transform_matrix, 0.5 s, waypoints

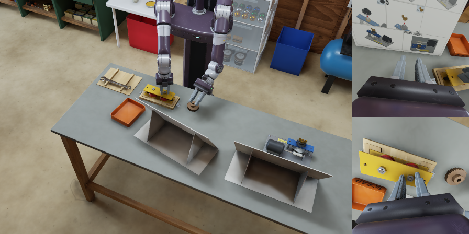R 531 29 80, 1 1 -100, -46 89 0, 27. L 575 224 119, 80 -22 -56, -27 -96 0, 28. Base. Camera 1766 626 1452, -60 -26 -76, -40 92 1
right matrix: -0.887 -0.462 0.010 0.531 -0.462 0.887 0.008 0.029 -0.012 0.003 -1.000 0.080; gripper: 0.027
left matrix: 0.534 -0.269 0.801 0.575 -0.152 -0.963 -0.222 0.224 0.831 -0.003 -0.556 0.119; gripper: 0.028
base: 0.000 0.000 0.000

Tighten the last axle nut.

right matrix: 0.075 -0.997 0.008 0.530 -0.997 -0.074 0.013 0.029 -0.012 -0.009 -1.000 0.080
left matrix: 0.534 -0.269 0.801 0.574 -0.152 -0.963 -0.222 0.224 0.831 -0.003 -0.556 0.119
